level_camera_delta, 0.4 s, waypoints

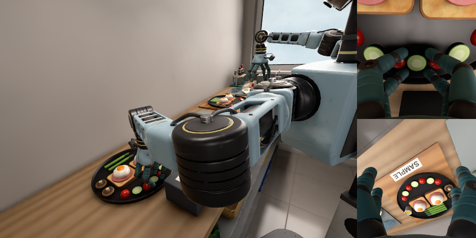R 463 199 1003, 0 100 0, -94 0 -35, 112, tips 19 -66 131, 19 66 131, -19 66 131, -19 -66 131. L -119 397 438, 0 100 0, 61 0 80, 24, tips 18 20 131, 19 -20 131, -19 -20 131, -19 20 131. Base. Camera 418, -3 39 92, 100 8 0

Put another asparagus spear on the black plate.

R500500500500500500500 L501486499500500500499t500500500i500500500m500500500r500501500 B500500500
